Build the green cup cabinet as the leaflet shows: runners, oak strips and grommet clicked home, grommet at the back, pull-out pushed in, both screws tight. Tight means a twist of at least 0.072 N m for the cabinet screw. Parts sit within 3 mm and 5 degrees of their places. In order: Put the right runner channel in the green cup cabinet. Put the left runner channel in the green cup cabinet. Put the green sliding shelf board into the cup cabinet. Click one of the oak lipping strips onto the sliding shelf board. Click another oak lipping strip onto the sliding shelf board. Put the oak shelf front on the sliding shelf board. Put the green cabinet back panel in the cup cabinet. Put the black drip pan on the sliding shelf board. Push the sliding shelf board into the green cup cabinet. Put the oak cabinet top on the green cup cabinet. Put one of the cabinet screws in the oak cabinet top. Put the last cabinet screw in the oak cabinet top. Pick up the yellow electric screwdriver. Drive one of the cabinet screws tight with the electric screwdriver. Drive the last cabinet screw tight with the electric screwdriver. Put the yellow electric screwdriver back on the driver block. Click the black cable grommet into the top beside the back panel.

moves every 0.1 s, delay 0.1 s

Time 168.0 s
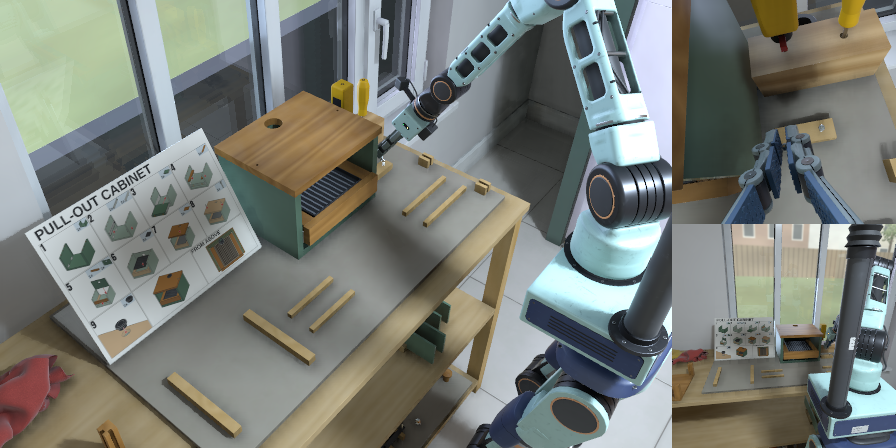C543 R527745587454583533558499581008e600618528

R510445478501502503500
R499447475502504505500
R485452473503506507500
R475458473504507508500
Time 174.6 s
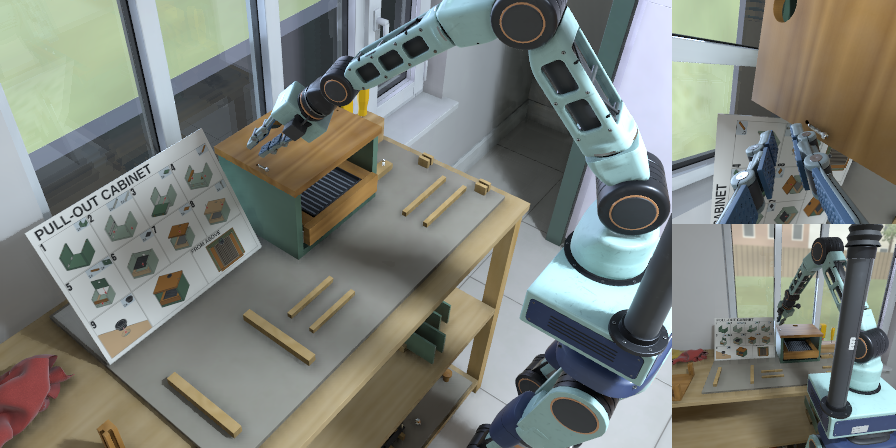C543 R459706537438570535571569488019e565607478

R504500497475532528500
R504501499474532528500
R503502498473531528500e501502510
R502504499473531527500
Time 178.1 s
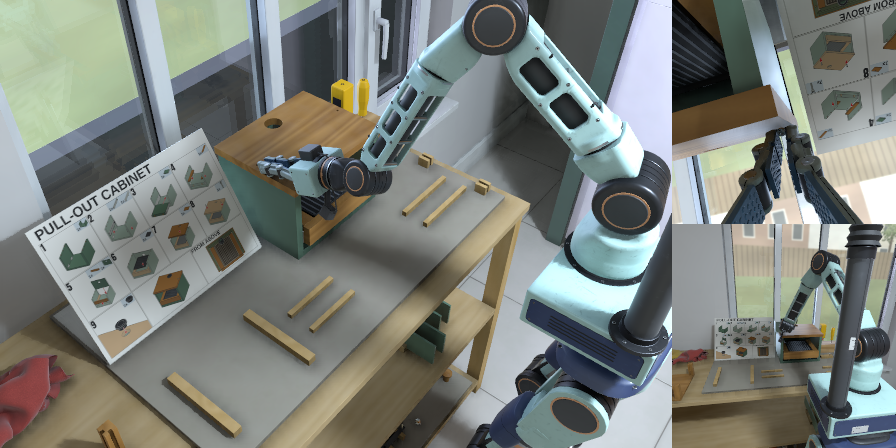C543 R462718534430537562434500425008e557618492

R500487501506495493500
R499486502512489485500
R498487503519484477500
R497488504523480472500
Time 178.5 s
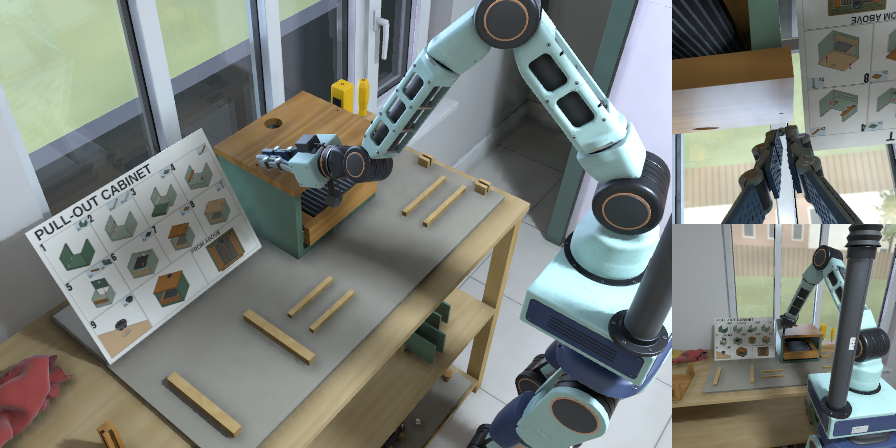C543 R462713535430540559445521420008e561614489

R497489504524477470500
R496490504523473469500e509488482
R496492502521471470500
R495494501519469470500
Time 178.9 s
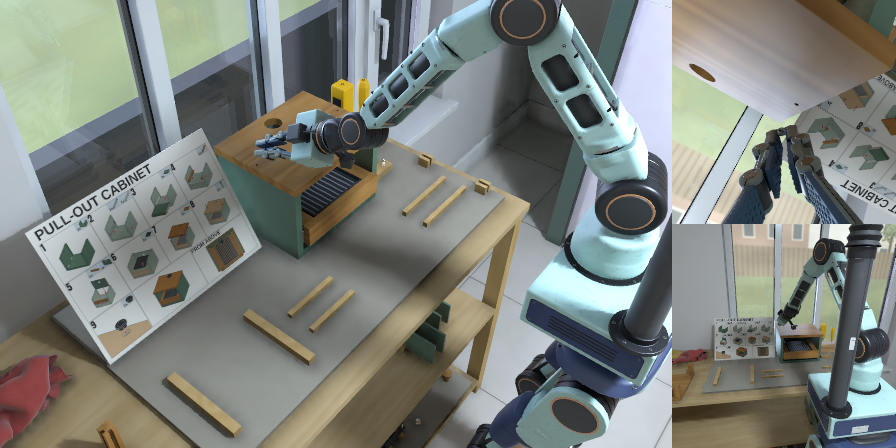C543 R460708536431552550494565424008e565608482

R494495501517467470500
R494496501515466470500
R496498501515467469500
R497500501515468469500
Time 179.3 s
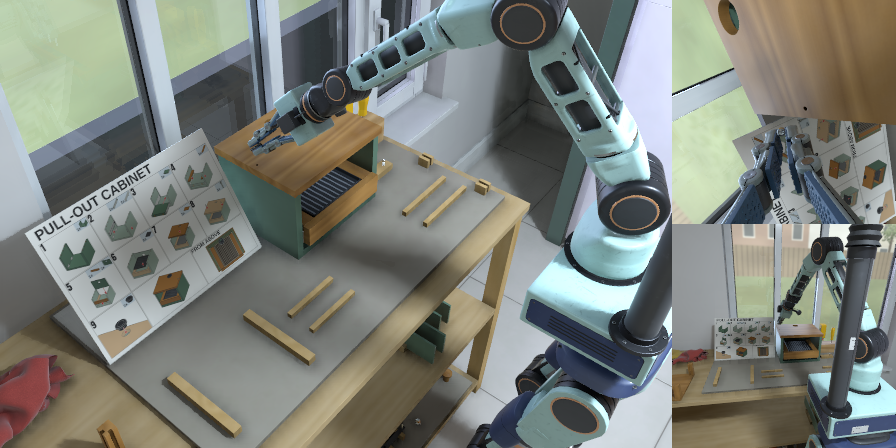C543 R458706537439572533557569455008e565607477

R498501502514468469500
R498502503514468470500
R498502503513468474500
R498503502511467479500
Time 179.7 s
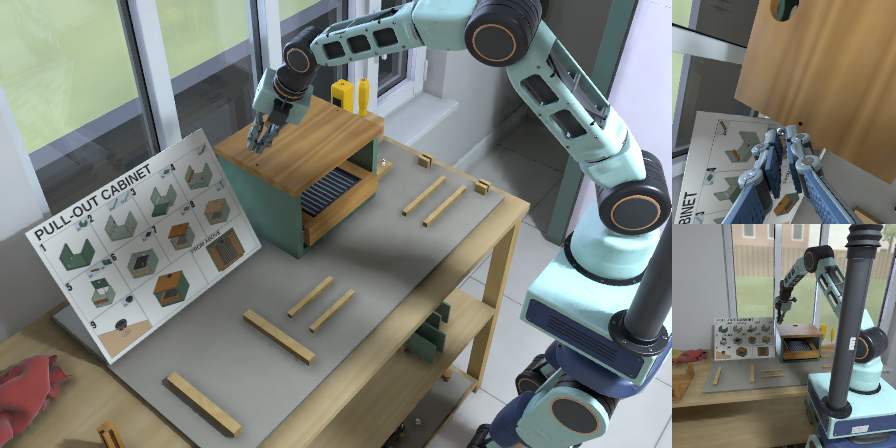C543 R457706538462588527592538505008e557614478

R499503503508466483500
R500504504506466486500
R499504504506466488500
R499505503505471491500
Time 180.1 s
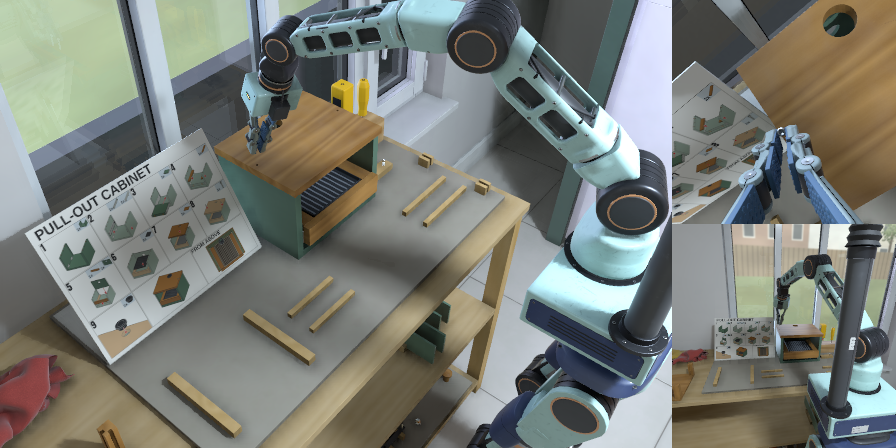C543 R456708539473594523583511555008e552620485

R499507502503478493500
R499507501502486496500
R500506500501494498500
R500502499
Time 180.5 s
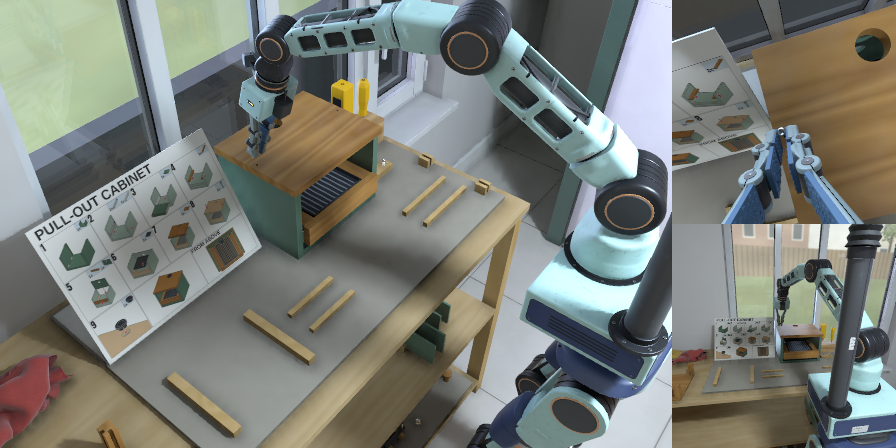C543 R456711540476595520565501576008e550624490

hold
hold
R501502499
R503503497
R504504496
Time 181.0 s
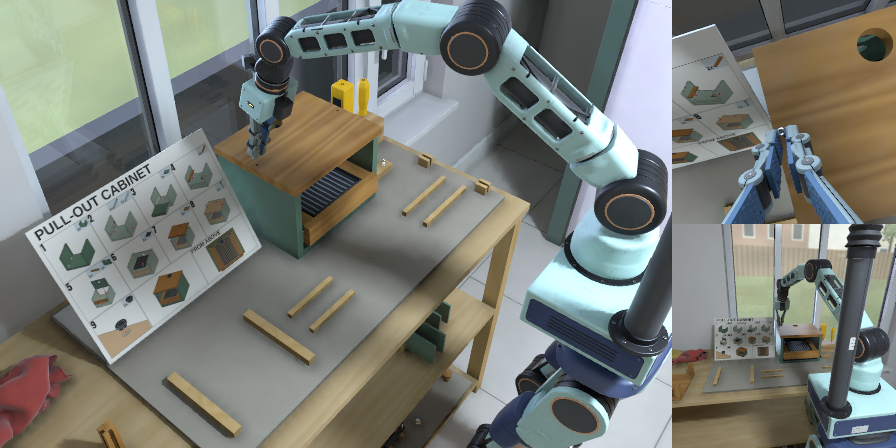C543 R456711540476595520565501576008e550624490

R505504496
R503504497
R501504499
R500503500
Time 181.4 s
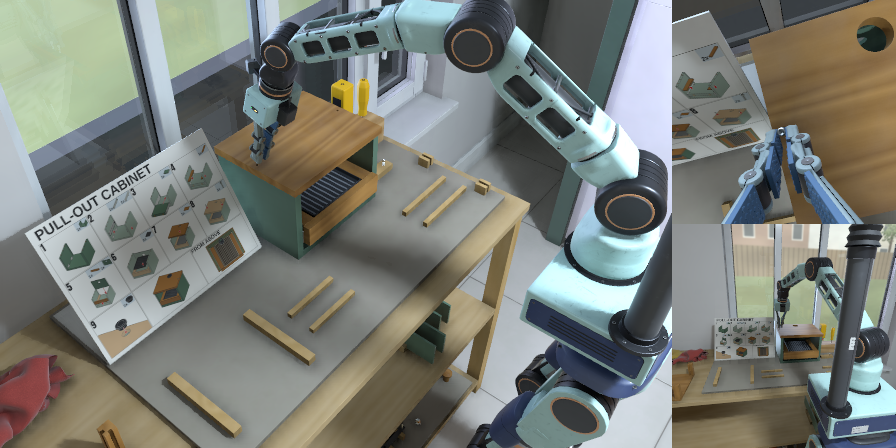C543 R458713538476595520565501576008e551622489

R499503501
R499502501
R499502501
R499502501
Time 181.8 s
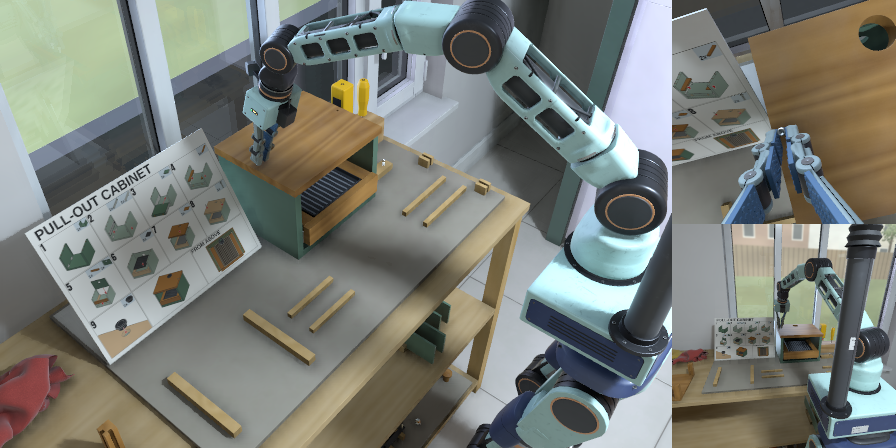C543 R458714539476595520565501576008e551623489

R499503501
R499503501
R499503501
hold
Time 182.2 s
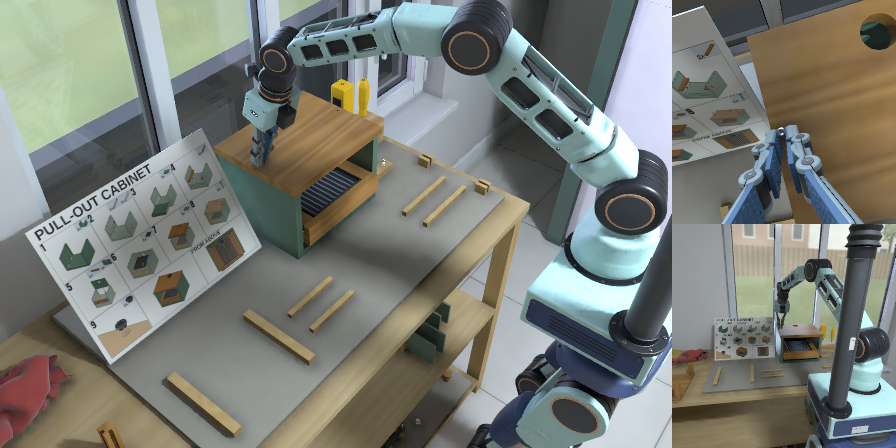C543 R457715539476595520565501576008e550624489

R500502500
hold
R499501500
hold
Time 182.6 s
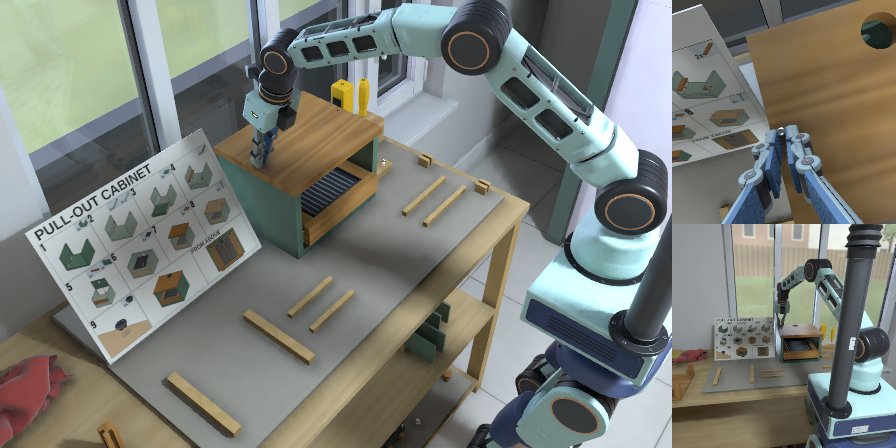C543 R457716539476595520565501576008e550624489

hold
R500502500
R500504500
R500505501
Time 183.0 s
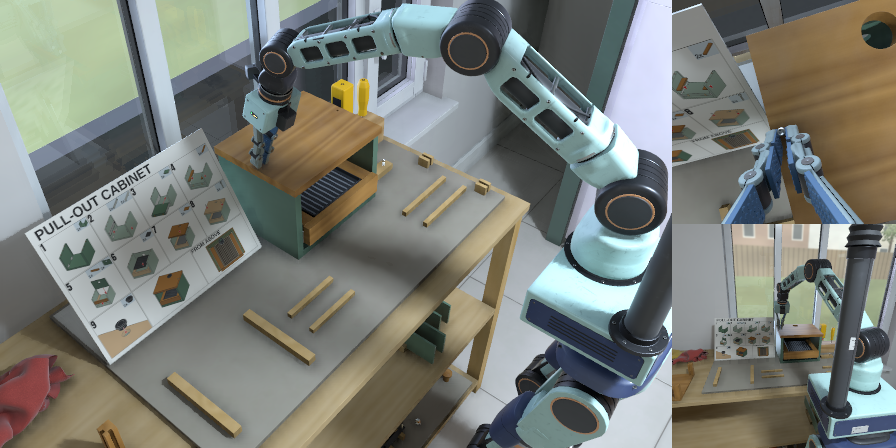C543 R457716539476595520565501576008e550624489

R500505501
hold
hold
R499502500500500500514
